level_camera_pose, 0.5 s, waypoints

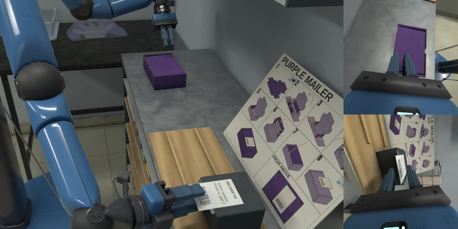R 70 549 513, 87 17 47, 17 -98 4, 35. L 9 520 1308, 22 71 -67, -96 3 -28, 16. Base. Camera 637, 2 55 84, 100 -4 0
R518637378587517547517402504035 L502630577522571433404503472016 B500500500

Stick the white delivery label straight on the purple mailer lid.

R517637378587517547517402504000 L502630577522571433404504472016
